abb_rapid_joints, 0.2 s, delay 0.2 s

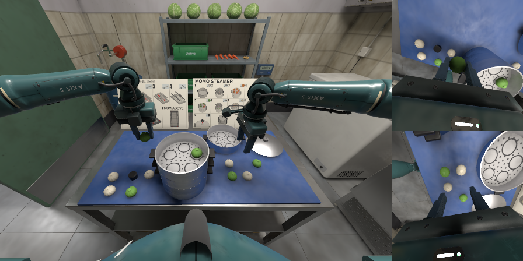R joints 105 42 -107 102 -80 81 -39, 461 -180 169, 0 1 -100, 99 12 0, 56. L joints 103 43 -98 100 -81 89 65, 468 186 206, 1 0 -100, 14 -99 0, 36. Torso joints 388. Base. Head 0 40. Camera 114 0 526, 77 0 -64, 0 -100 0
T_ROB_R: MoveAbsJ [105.2,41.8,-107.3,102.0,-79.9,80.7,-39.4], vmax, fine, tool0;
T_ROB_R: g_MoveTo 56.4;
T_ROB_L: MoveAbsJ [103.2,43.0,-98.1,100.3,-80.6,88.9,64.5], vmax, fine, tool0;
T_ROB_L: g_MoveTo 36.2;
Set_torso [388.0];
Set_base [0.0,0.0,0.0];
Set_head [-0.1,40.0];

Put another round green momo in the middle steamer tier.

T_ROB_R: MoveAbsJ [101.1,49.7,-112.6,98.6,-84.5,75.3,-45.6], vmax, fine, tool0;
T_ROB_L: MoveAbsJ [105.9,28.8,-96.0,94.8,-76.3,90.5,68.6], vmax, fine, tool0;
T_ROB_L: g_MoveTo 33.5;
Set_base [0.0,-0.1,0.0];
